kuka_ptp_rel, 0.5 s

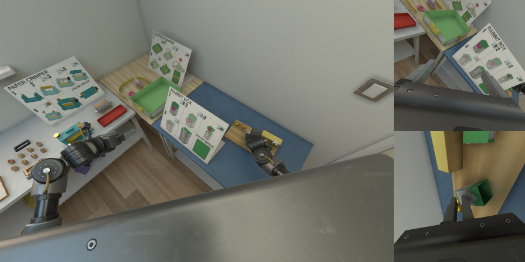R joints -3 26 -23 85 23 -46 -48, 491 -441 831, 60 -37 -71, -60 38 -70, 12. L joints 4 26 0 109 -55 -32 -113, 538 251 1024, 68 -46 -56, -31 -88 35, 110. Torso joints 945. Camera 118 -14 1626, 51 -11 -86, -21 -98 0

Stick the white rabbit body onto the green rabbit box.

R: PTP_REL {A1 0.61, A2 -0.60, A3 -0.23, A4 -2.31, A5 -0.05, A6 1.47, A7 0.40}
L: PTP_REL {A1 0.22, A2 -0.07, A3 -0.12, A4 -0.24, A5 -0.02, A6 -0.08, A7 -0.03}
